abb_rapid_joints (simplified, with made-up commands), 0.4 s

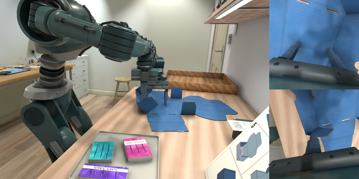R joints 75 36 -90 111 75 -86 -14, 393 -112 94, 0 0 -100, 100 -1 0, 0. L joints 78 16 -107 80 87 -57 -23, 471 3 17, 1 -22 -98, -100 -3 0, 83. Torso joints 421. Base. Camera 333 -884 345, 2 96 -28, 100 -2 2
T_ROB_R: MoveAbsJ [74.8,36.3,-90.4,111.3,75.4,-86.0,-13.7], v10, fine, tool0;
T_ROB_R: g_MoveTo 0.0;
T_ROB_L: MoveAbsJ [78.5,16.2,-106.9,80.4,87.2,-56.8,-23.3], v10, fine, tool0;
T_ROB_L: g_MoveTo 83.2;
Set_torso [421.4];
Set_base [0.0,0.0,0.0];

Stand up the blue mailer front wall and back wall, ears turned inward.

T_ROB_R: MoveAbsJ [75.6,33.8,-90.0,102.3,76.5,-84.7,-19.8], v150, fine, tool0;
T_ROB_L: MoveAbsJ [77.2,15.9,-107.9,79.9,86.0,-55.6,-23.6], v30, fine, tool0;
T_ROB_L: g_MoveTo 83.8;
Set_torso [419.7];
